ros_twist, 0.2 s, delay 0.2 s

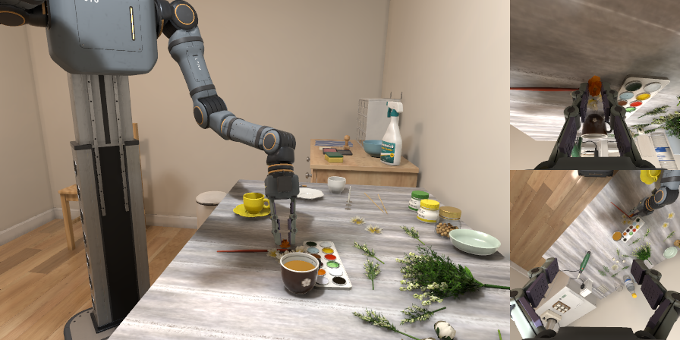R 606 5 1327, 0 0 -100, 0 100 0, 106. L 572 245 777, 37 -21 -90, 49 87 0, 19. Camera 1106 -220 1110, -79 56 -24, 58 82 0

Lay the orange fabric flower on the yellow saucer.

right_twist: {linear: {x: 0.000, y: 0.000, z: 0.000}, angular: {x: 0.00, y: 0.00, z: 0.00}}
right_gripper: {position: 0.106}
left_twist: {linear: {x: -0.177, y: -0.006, z: 0.042}, angular: {x: -0.01, y: 0.07, z: 0.71}}
left_gripper: {position: 0.013}
